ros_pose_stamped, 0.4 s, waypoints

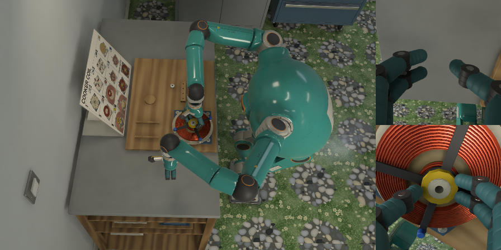R 395 80 64, -1 1 -100, 75 -66 -1, 37, tips 0 -27 145, 12 27 147, -12 27 146. L 471 369 145, -1 0 -100, 12 -99 0, 26, tips 0 22 145, 12 -21 146, -12 -21 146. Base. Camera 410 985 1552, 0 -51 -86, -100 -8 4
right_pose: {position: {x: 0.3951, y: 0.0805, z: 0.0643}, orientation: {x: -0.912, y: -0.410, z: 0.003, w: 0.005}}
right_gripper: {position: 0.0371}
right_thumb: {thumb_x: 0.0000, thumb_y: -0.0273, thumb_z: 0.1453}
right_index: {index_x: 0.0115, index_y: 0.0268, index_z: 0.1466}
right_middle: {middle_x: -0.0115, middle_y: 0.0269, middle_z: 0.1462}
left_pose: {position: {x: 0.4713, y: 0.3687, z: 0.1448}, orientation: {x: 0.998, y: 0.061, z: -0.003, w: 0.001}}
left_gripper: {position: 0.0255}
left_thumb: {thumb_x: 0.0000, thumb_y: 0.0217, thumb_z: 0.1453}
left_index: {index_x: 0.0115, index_y: -0.0210, index_z: 0.1465}
left_middle: {middle_x: -0.0115, middle_y: -0.0208, middle_z: 0.1463}
base: {forward: 0.0000, left: 0.0000, turn_left: 0.000}

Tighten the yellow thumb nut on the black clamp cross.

right_pose: {position: {x: 0.3957, y: 0.0809, z: 0.0632}, orientation: {x: -0.989, y: -0.149, z: 0.005, w: 0.005}}
right_gripper: {position: 0.0203}
right_thumb: {thumb_x: 0.0000, thumb_y: -0.0217, thumb_z: 0.1440}
right_index: {index_x: 0.0115, index_y: 0.0229, index_z: 0.1459}
right_middle: {middle_x: -0.0115, middle_y: 0.0238, middle_z: 0.1455}
left_pose: {position: {x: 0.4713, y: 0.3688, z: 0.1449}, orientation: {x: 0.998, y: 0.061, z: -0.004, w: 0.001}}
left_gripper: {position: 0.0253}
left_thumb: {thumb_x: 0.0000, thumb_y: 0.0218, thumb_z: 0.1453}
left_index: {index_x: 0.0115, index_y: -0.0207, index_z: 0.1464}
left_middle: {middle_x: -0.0115, middle_y: -0.0208, middle_z: 0.1462}
